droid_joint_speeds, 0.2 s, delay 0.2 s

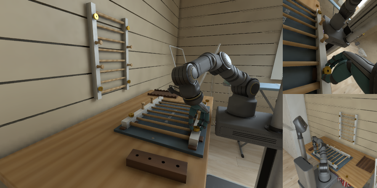R joints -46 56 38 53 -16 105 -149, 250 411 61, 9 9 -99, -69 -71 -13, 22, tips 13 21 105, 20 54 106, 5 57 105. Torso joints 493. Base. Camera 207 930 309, 46 -85 -24, -88 -47 0

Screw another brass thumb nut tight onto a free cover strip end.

[0.34, -0.62, -0.30, 0.96, 0.83, -1.23, 1.40, 0.95, 0.000, 0.003, 0.000, 0.000, -0.006, -0.001, -0.002, -0.005, -0.001, 0.006, 0.000, 0.000, 0.00]
